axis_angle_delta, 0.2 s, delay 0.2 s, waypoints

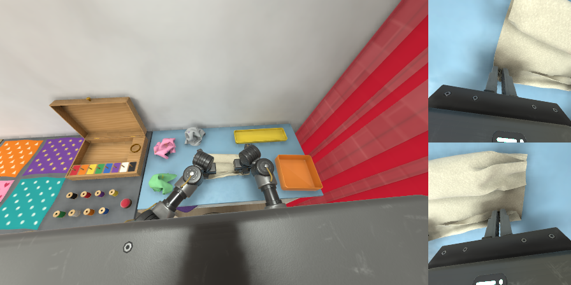R 416 -189 20, 6 0 -100, -1 -100 0, 5. L 406 17 19, 7 0 -100, -1 -100 0, 10. Base. Head -5 57. Camera 120 -6 788, 54 -5 -84, -9 -100 0

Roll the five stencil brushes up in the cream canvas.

right position: 0.0 0.0 -0.1; rotation: -0.51 -0.29 0.81 0.1; gripper: 0.0
left position: 0.0 0.1 0.1; rotation: -0.53 -0.84 -0.13 0.1; gripper: 0.5
base: 0.0 0.0 0.0
head: 0.1 0.0
